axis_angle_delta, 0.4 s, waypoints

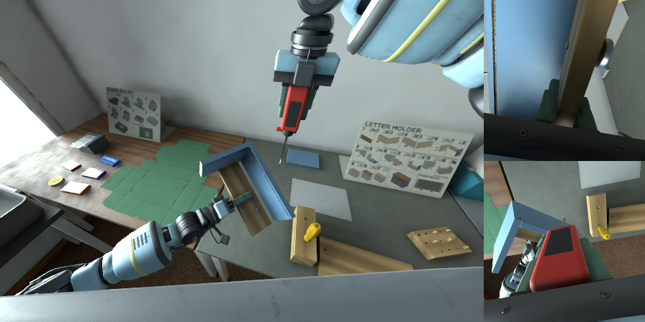R 477 -145 1232, 1 0 -100, -29 -96 -1, 42. L 442 -39 936, 49 -87 0, 38 22 -90, 16. Base. Head -3 45. Camera 127 -4 1421, 71 -4 -70, -5 -100 0

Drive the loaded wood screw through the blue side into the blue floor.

right position: -0.1 0.0 0.1; gripper: 3.2
left position: 1.6 1.0 -0.8; rotation: 0.48 -0.88 0.01 30.0; gripper: 0.0
base: 0.0 0.0 0.0
